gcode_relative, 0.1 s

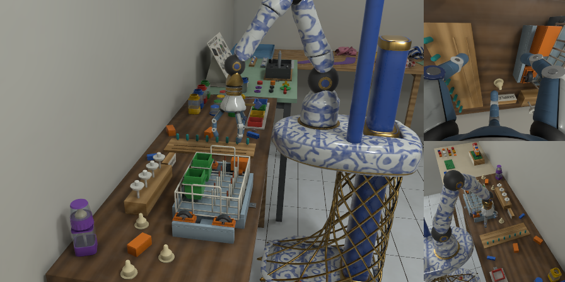R 366 174 114, 0 13 -99, 43 89 12, 102, tips 0 -59 147, 51 30 147, -51 29 146. Base. Camera 109 1486 686, 23 -88 -41, -97 -24 -1

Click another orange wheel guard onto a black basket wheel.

G91 G1 X14.8 Y-24.4 Z-4.6 A-0.3 B0.7 C-8.0 S102.1
